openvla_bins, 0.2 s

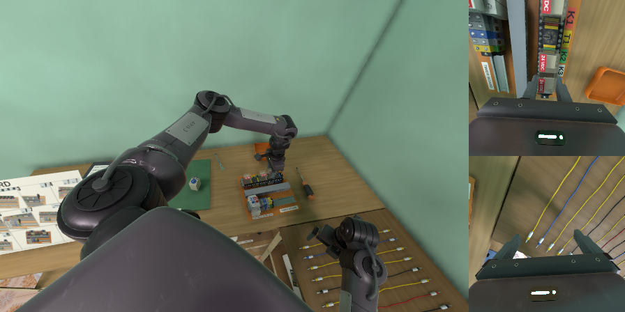R 333 344 574, 0 67 74, 73 51 -46, 110. L 182 81 782, 0 67 75, -21 -73 65, 34. Base. Head 43 48. Camera 718, 0 -67 -75

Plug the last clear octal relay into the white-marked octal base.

128 128 128 128 128 128 255 129 129 130 128 128 128 0 128 128 128 128 128
